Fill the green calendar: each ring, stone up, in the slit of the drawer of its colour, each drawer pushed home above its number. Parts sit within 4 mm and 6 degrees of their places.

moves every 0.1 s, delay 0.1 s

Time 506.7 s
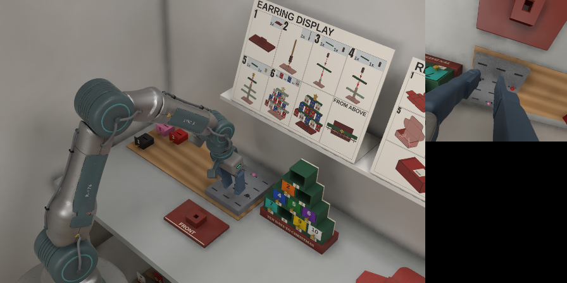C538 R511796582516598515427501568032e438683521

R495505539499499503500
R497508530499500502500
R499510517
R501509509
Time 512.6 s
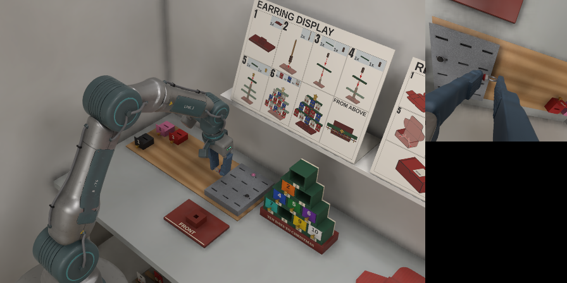C538 R500795602506599515426494567027e440687531

R463498547497500503500
R465499547497500503500
R468499549497500503500
R471500551497500502500
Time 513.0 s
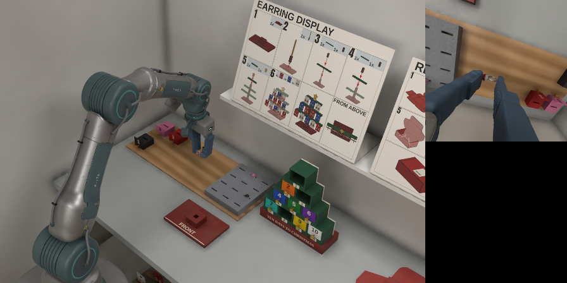C538 R485795622503600509426496567027e437691542

R474501553497500503500
R477501553496500503500
R481501551497500502500
R484503547498500502500
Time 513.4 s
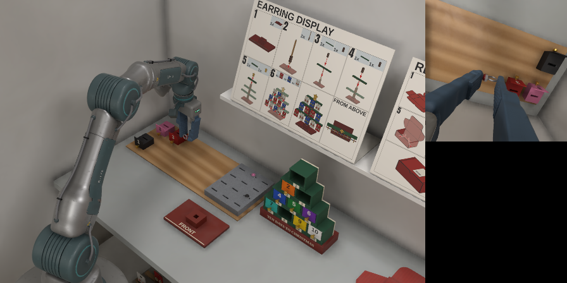C538 R474795643499600503427498568027e437703559

R487507537499500502500
R491511526499500502500
R494512514
R498510505500500500500
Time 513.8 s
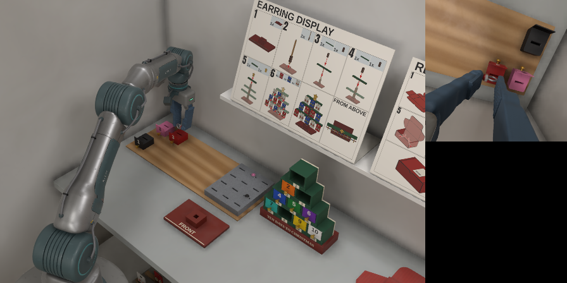C538 R468798659497600499427498568027e437717572

R500505500
R500501499
hold
hold
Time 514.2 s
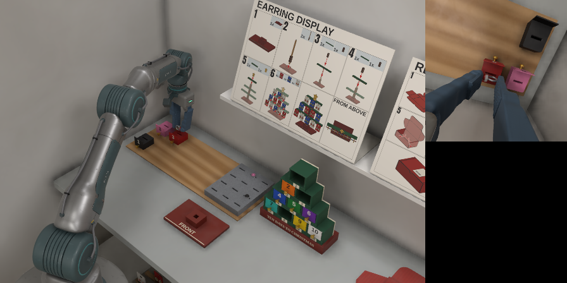C538 R468802661497600499427498568027e437720574

hold
hold
hold
hold
hold
R501498498
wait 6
R502503497502500502500
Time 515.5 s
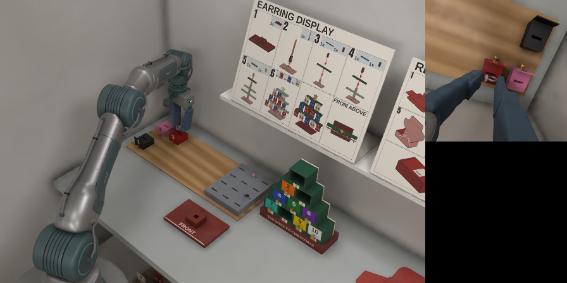C538 R468802661497600499427498568027e437720574

R503508495504501504500
R503509495
R501506498
R499504499
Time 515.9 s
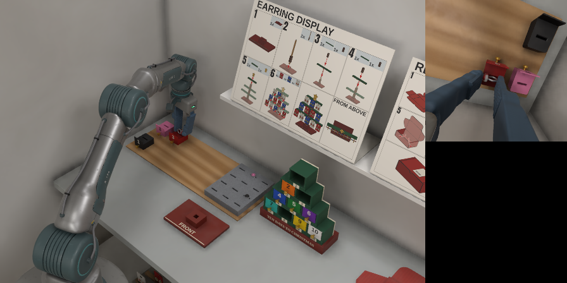C538 R469805660493600502427493568027e439718572

R500504499
R500501498501500500500
hold
hold
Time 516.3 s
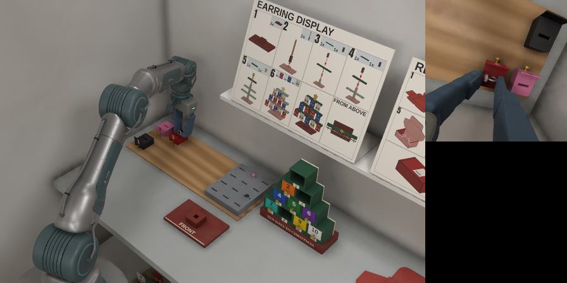C538 R469806660493600503427493568027e439719573

R500499499
R501499498
R504499495
R508498491
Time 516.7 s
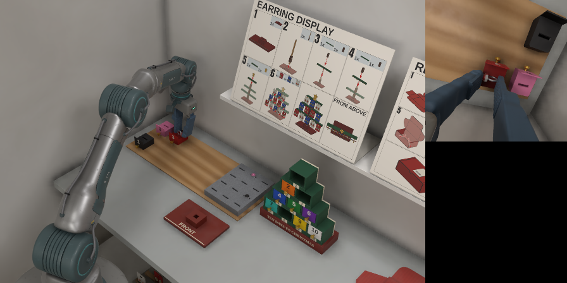C538 R469806660493600503427493568027e439719573

R509498490
R507498492
hold
hold
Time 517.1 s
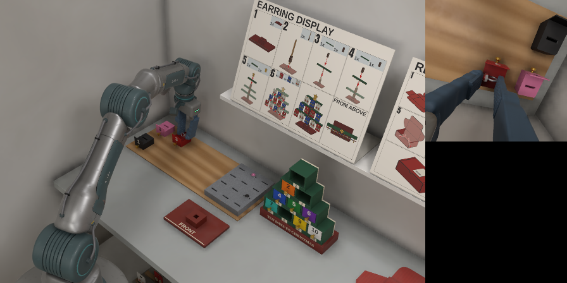C538 R472806657493600503427493568027e440717571

hold
hold
R500498499500500500510
R500498499500500500505
hold
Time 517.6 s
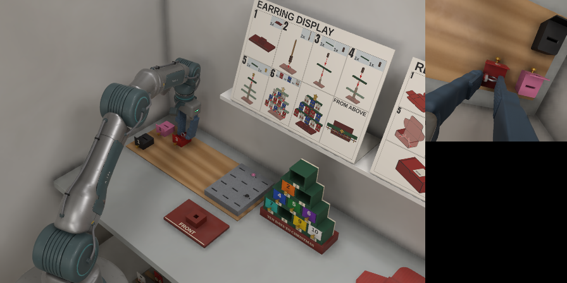C538 R472806657493600503427493568027e440717571

R500499498
R500498498
R499494499499500497500
R498490500497500493500
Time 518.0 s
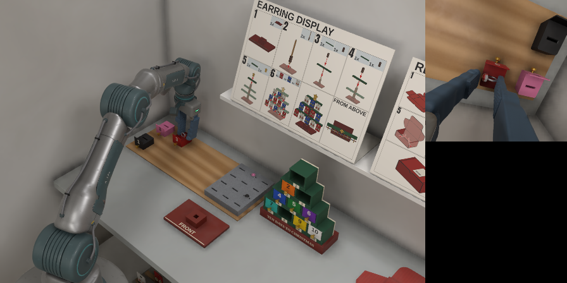C538 R472806657493600503427493568032e440717571

R497487498
R500488494
R506492490
R509498489500500500500
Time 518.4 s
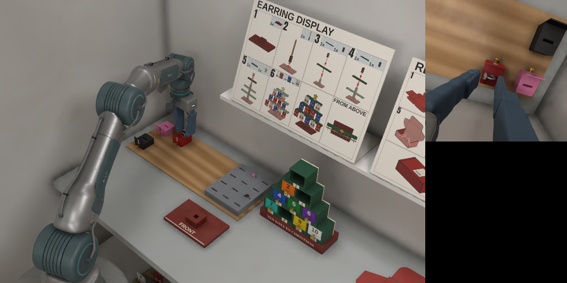C538 R472802657500600500427500569032e438715571

R505503494
R500505499
R496506501
R497505501
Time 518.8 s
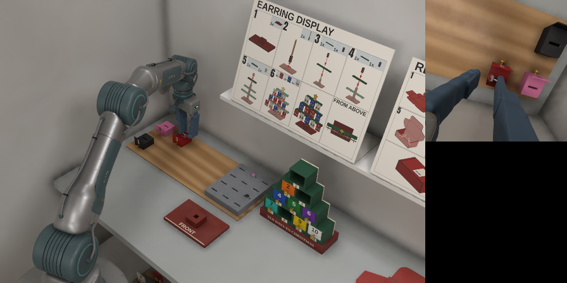C538 R473803655499600500427500569032e438715570

R497505501
R498504501
R499497500
R501489498
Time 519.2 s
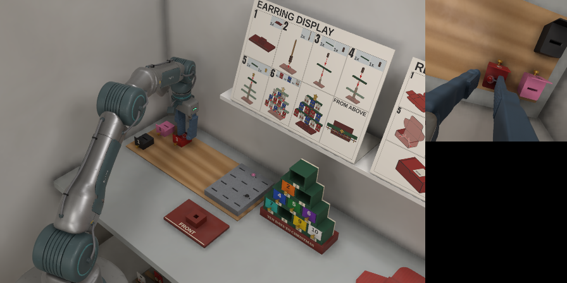C538 R472805656499600500427500569032e438716571

R506488492
R511494488
R508501491
R501505498
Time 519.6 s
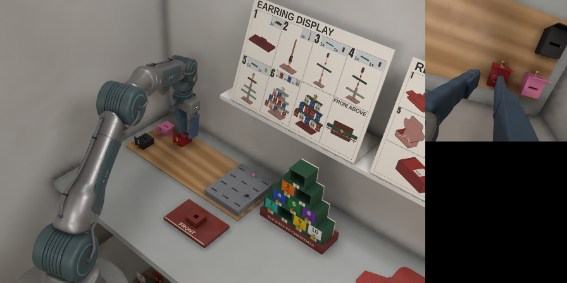C538 R475803654500600500427500569032e439714569

R494506504
R493506505
R495506503
hold
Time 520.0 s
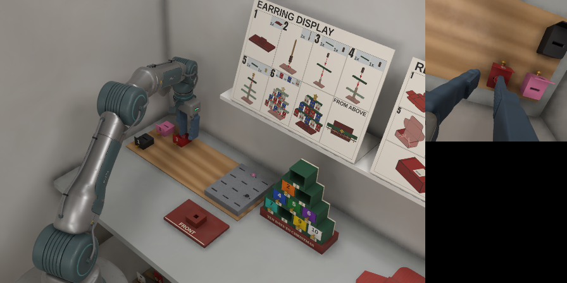C538 R474804655500600500427500569032e438715570

hold
R500500500502500497517
R500495500506500494500
R498490500509500491500
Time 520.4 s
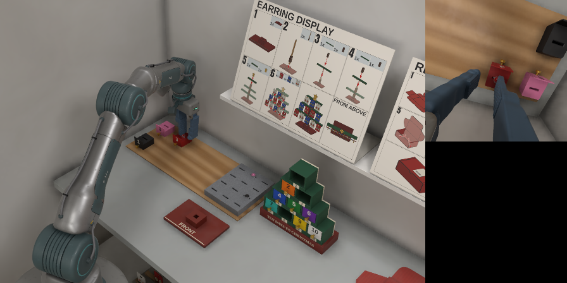C538 R474804655502600502427500568032e438714570

R495486499511500490500
R490488498512500488500
R487492497512500488500
R486495497511500489500
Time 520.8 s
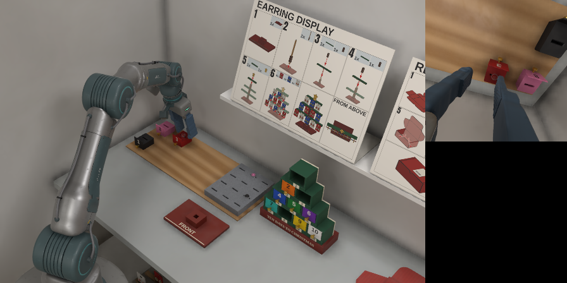C538 R471801655517597517427501569049e432704562

R487496498510500491500
R489498498508500493500
R491498498507500494500
R493498498505500496500
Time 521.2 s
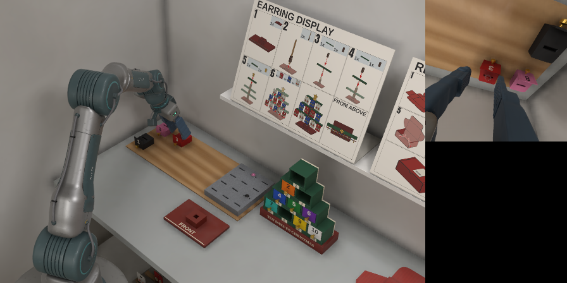C538 R466800655529591530427500568049e424695554

R495497498503500497500
R498499498
hold
hold
